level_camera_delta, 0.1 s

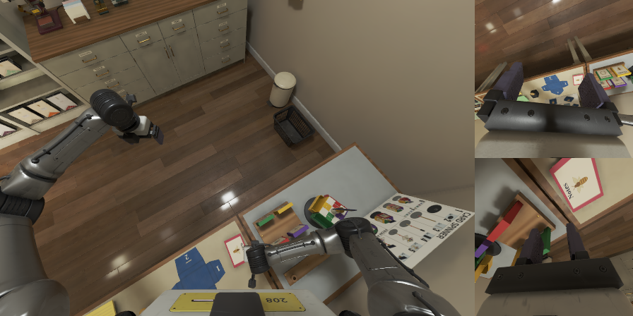R 74 859 -121, 0 100 1, -100 0 0, 41. L -326 542 278, 0 100 0, 100 0 0, 94. Base. Camera 1054, 0 94 35, 100 0 0

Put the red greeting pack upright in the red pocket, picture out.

R547510502511546498505 L500500499 B500500500
